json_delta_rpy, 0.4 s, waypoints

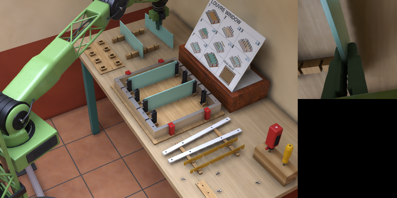R 1158 191 62, 0 0 -100, 97 -23 0, 5. Base. Camera -417 -1197 1493, 53 50 -69, 68 -73 -1

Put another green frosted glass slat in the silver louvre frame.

{"arm": {"position": {"x": -11.8, "y": -11.0, "z": 90.1}, "rotation": {"roll": 0.0, "pitch": -0.1, "yaw": -3.2}, "grip": 0.00}}
